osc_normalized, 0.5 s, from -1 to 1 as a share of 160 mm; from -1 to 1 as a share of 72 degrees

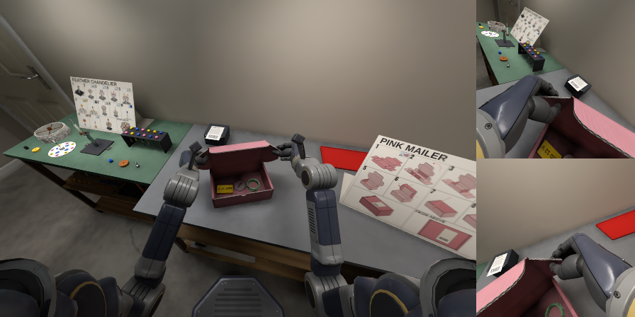R 561 -150 983, 54 61 -57, 75 -66 0, 0, tips 14 41 123, 21 53 125, 4 58 126, -12 65 121, -27 52 109. L 527 125 984, 67 -47 -58, -58 -82 0, 2, tips 15 -43 121, 21 -57 123, 4 -62 125, -13 -68 122, -28 -59 109. Base. Head 0 47. Camera 112 0 1423, 68 0 -73, 0 -100 0

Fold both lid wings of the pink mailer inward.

[-0.189, 0.148, -0.099, -0.003, 0.005, -0.128, 1.00, -0.004, -0.010, 0.005, 0.003, -0.003, -0.005, 0.004, 0.014, 0.009, 0.000, 0.000, 0.000, 0.000, 0.000, 0.000, -0.145, -0.189, -0.101, 0.000, -0.003, 0.132, 1.00, 0.002, -0.012, 0.000, 0.000, 0.010, -0.004, -0.001, 0.010, -0.005, 0.000, -0.001, -0.006, 0.004, 0.009, -0.001, 0.000, 0.000, 0.000, 0.000, 0.000]
